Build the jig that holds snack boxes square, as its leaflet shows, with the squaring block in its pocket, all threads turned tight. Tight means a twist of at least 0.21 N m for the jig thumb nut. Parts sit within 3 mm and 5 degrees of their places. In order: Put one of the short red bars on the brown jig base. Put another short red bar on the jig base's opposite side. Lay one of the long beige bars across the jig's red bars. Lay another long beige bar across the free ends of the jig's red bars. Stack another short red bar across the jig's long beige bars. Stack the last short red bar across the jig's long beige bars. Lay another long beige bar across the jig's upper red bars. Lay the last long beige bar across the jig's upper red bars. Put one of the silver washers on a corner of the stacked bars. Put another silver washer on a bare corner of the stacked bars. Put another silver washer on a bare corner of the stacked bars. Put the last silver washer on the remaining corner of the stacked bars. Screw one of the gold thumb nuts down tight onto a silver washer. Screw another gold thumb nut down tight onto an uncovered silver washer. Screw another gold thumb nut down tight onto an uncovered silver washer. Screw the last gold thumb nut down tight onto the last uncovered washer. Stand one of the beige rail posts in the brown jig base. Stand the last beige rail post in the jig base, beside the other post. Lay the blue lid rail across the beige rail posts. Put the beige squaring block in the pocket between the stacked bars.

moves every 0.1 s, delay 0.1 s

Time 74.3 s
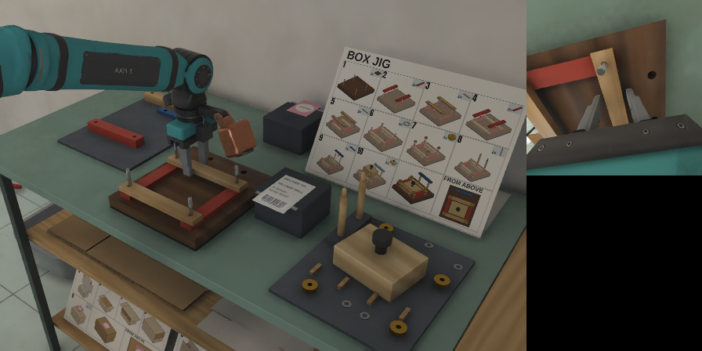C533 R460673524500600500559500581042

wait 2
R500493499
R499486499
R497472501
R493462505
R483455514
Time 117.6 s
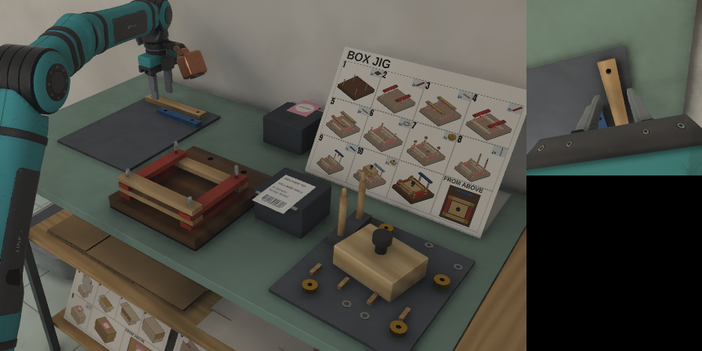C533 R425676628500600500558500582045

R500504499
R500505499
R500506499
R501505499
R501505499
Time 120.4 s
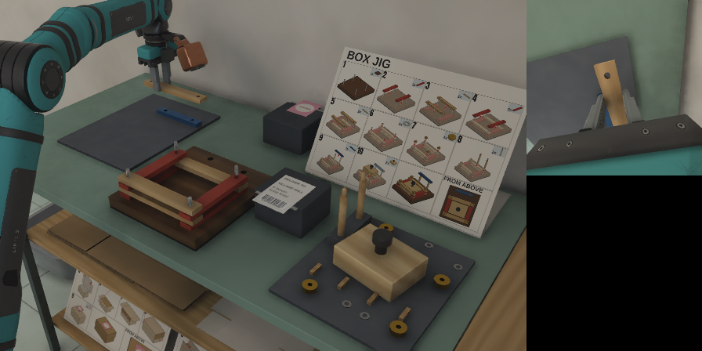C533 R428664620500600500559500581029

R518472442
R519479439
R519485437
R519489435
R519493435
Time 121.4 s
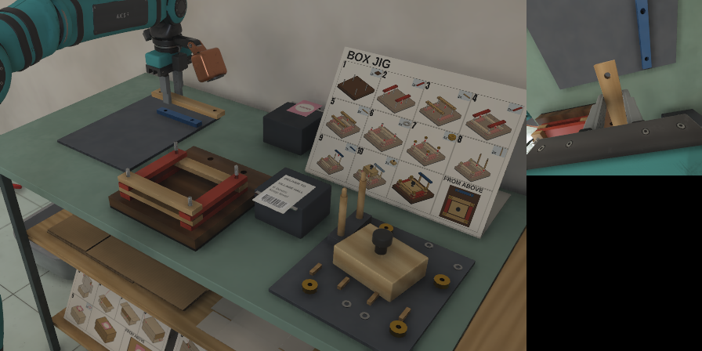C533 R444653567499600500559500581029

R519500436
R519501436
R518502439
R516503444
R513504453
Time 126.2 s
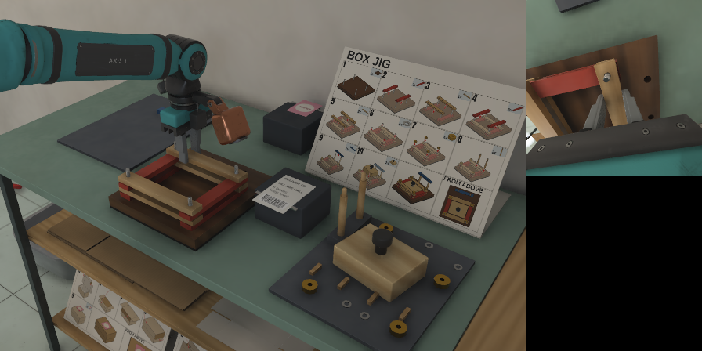C533 R457667526500600500560500580029

R499499500500500500513
hold
hold
hold
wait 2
R500493499
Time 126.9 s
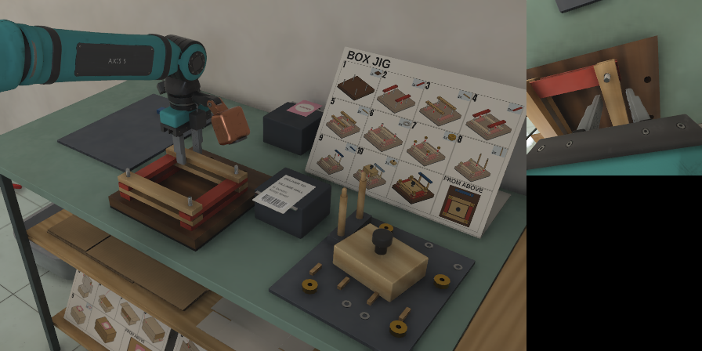C533 R456667527500600500560500580042

R500486498
R504475492
R510467484500500500497
R521465472
R530469461
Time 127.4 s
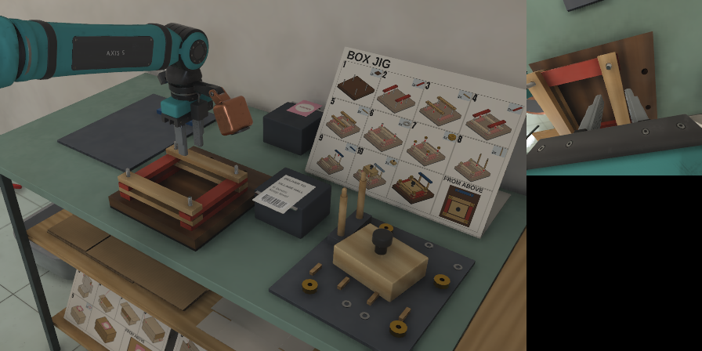C533 R460657522500600500560500580039

R536477452
R539483449500500500497
R540487447
R541490446
R541493446
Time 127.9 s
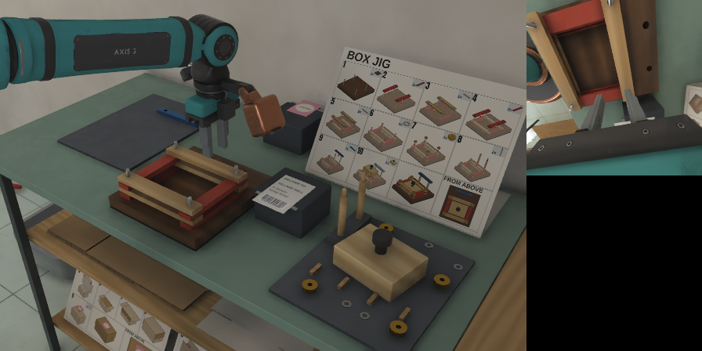C533 R477650501499600501560500580036

R540495446499500499497
R540497446
R540498445
R541499445
R541500446499500499497
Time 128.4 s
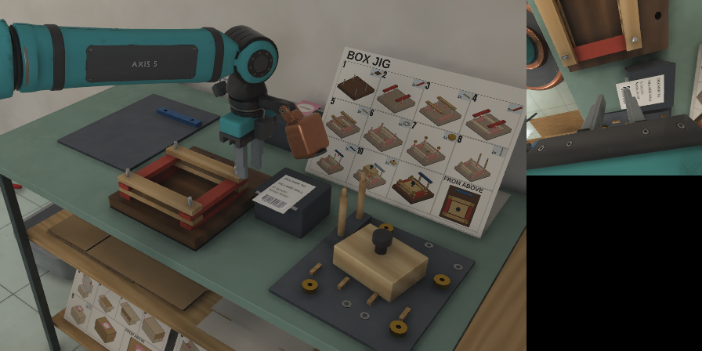C533 R495649478499600501560500580033

R541501446
R541504446
R540507446
R540509447500501500496
R539513448
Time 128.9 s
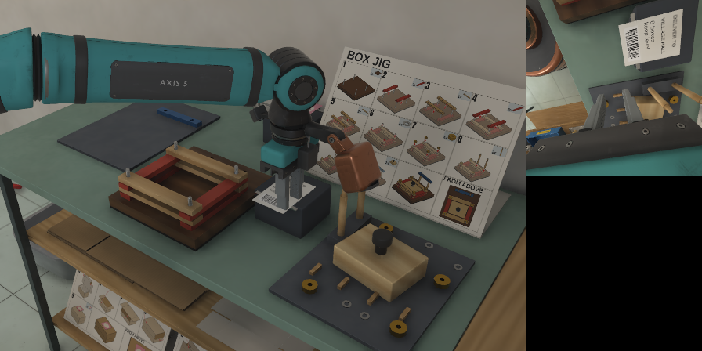C533 R513651455499600501560500580026

R539517448
R537524450499500499500
R535531454
R529538461
R523542469499500499497
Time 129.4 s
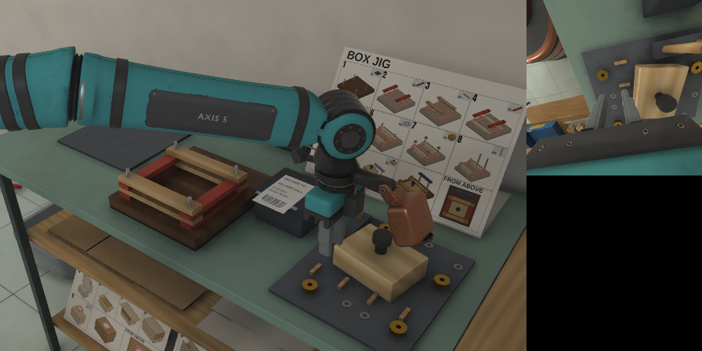C533 R529662434499600501560500580026

R515540479499500499497
R508535488
R503525494
R501517497
R500509499
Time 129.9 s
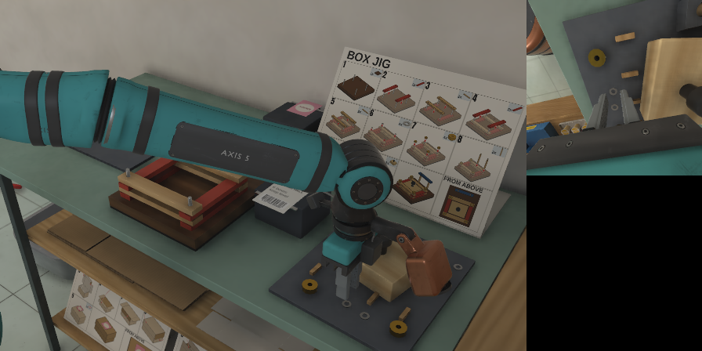C533 R534676429500600500560500580023

hold
hold
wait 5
R499499499
R498501499
R498503499
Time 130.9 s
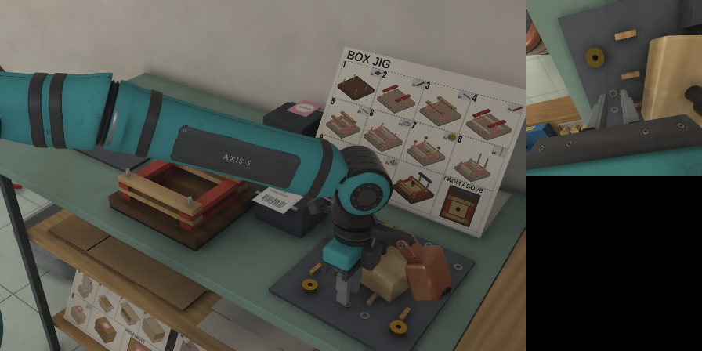C533 R534678429500600500560500580023

R498505499
R499505499
R499505499
R499505499
R499505500
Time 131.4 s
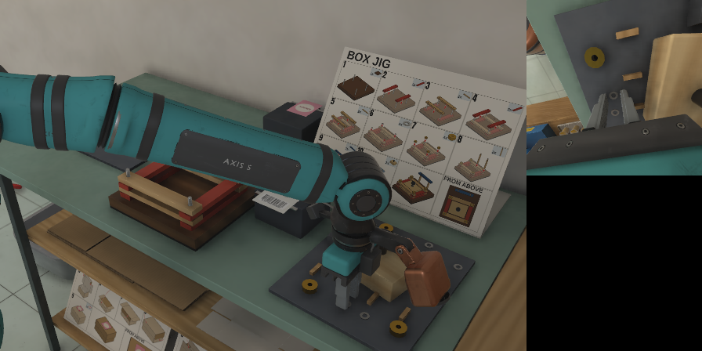C533 R534681428500600500560500580023

R499504500
R499503500
hold
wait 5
R499500499500500500477
hold
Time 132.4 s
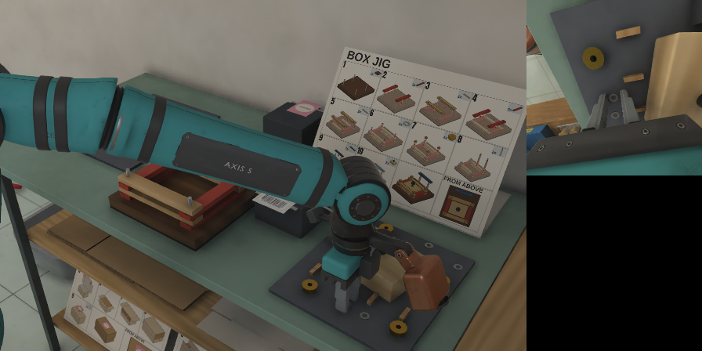C533 R534682429500600500560500580023

hold
R499500500
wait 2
R499494500
R498487500
R496472502
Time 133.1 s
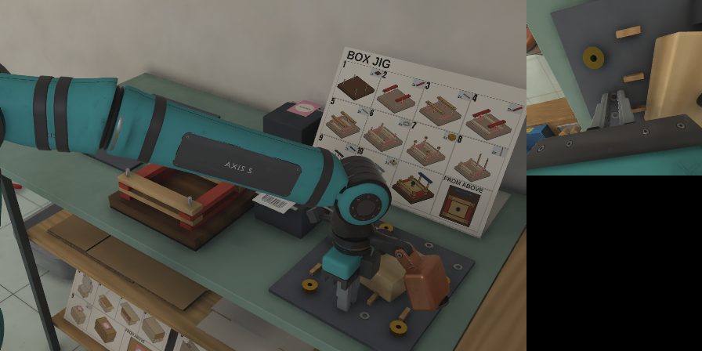C533 R534681428500600500560500580014

R491460505
R482451512
R472448519
R462453526
R455460531
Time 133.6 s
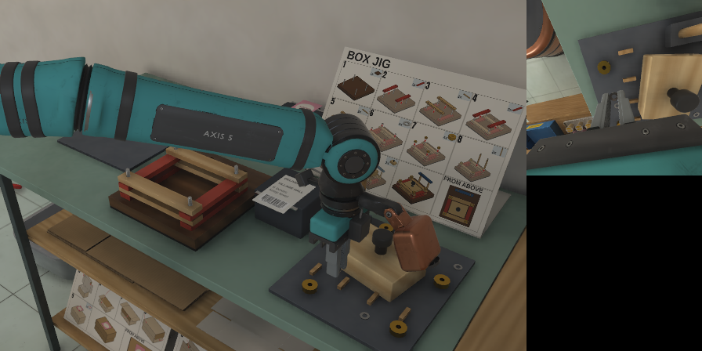C533 R525662434500600500560500580014

R451469534
R448476536
R446482537
R445486538
R444490539
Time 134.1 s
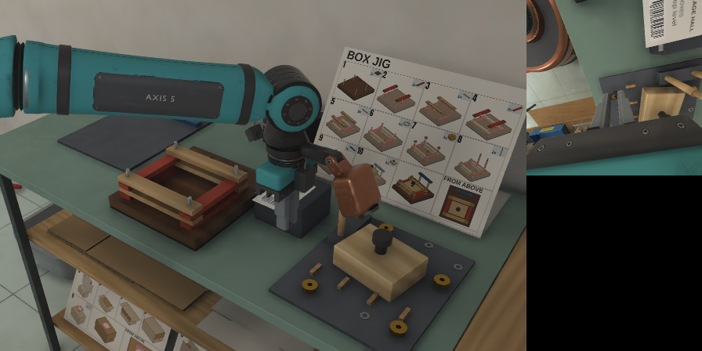C533 R506652448501600499560500580014

R444492539
R443495539
R443497539
R443498539
R443499540
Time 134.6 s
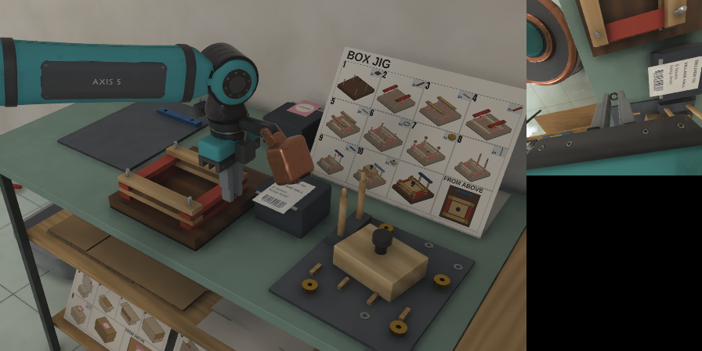C533 R479650467501600499560500580014

R444500540
R444500539
R444500539
R443501539
R443502540
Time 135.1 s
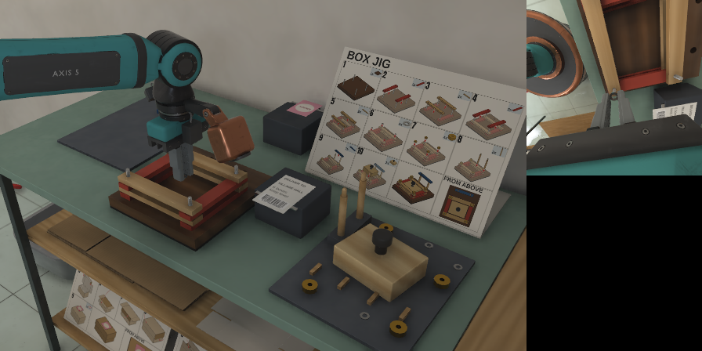C533 R455650484501600499560500580014

R444503539
R447504537
R451505534
R459506529
R467506523
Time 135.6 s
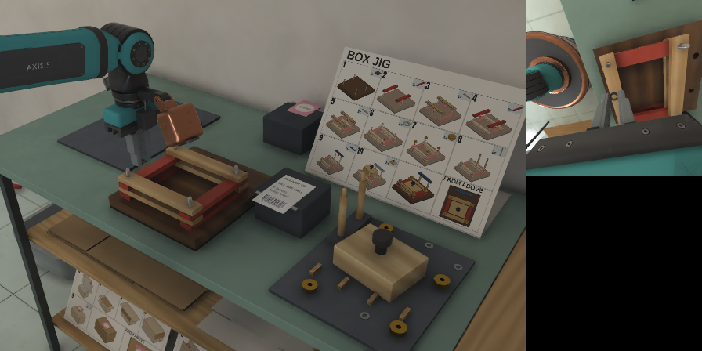C533 R433652499501600499560500580014

R477507516
R486507510
hold
R497502501
hold
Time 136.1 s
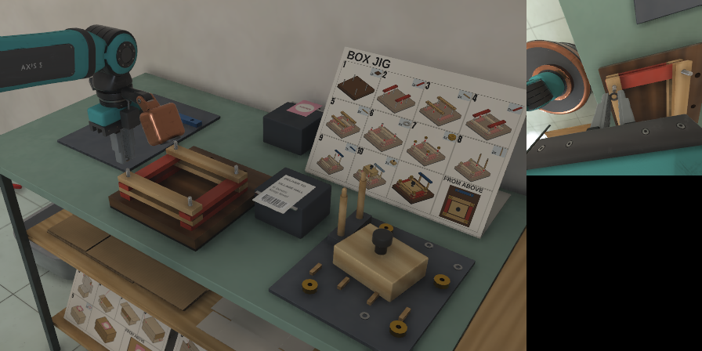C533 R427654504500600500560500580014

hold
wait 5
R500501499
R500503499
R500505499
R500505500
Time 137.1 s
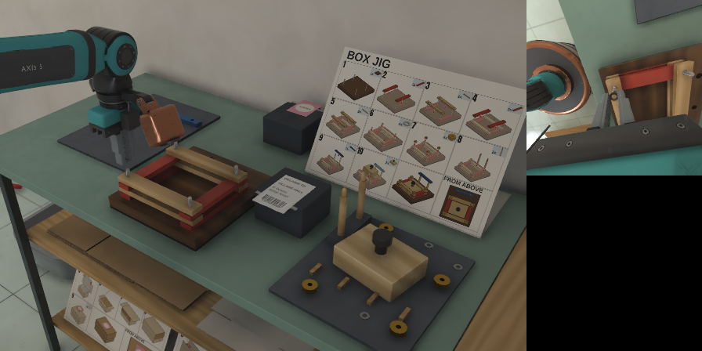C533 R427656504500600500560500580014

R500505500
R500505499
R500505499
R500505499
R499505499
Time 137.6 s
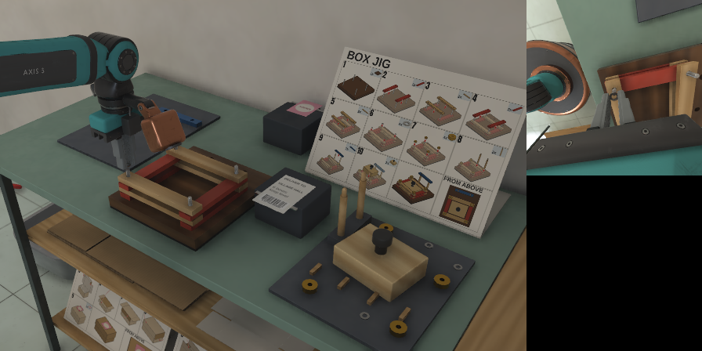C533 R427658504500600500560500580014

R499504499
R499503499
R500502499
R500502499
hold
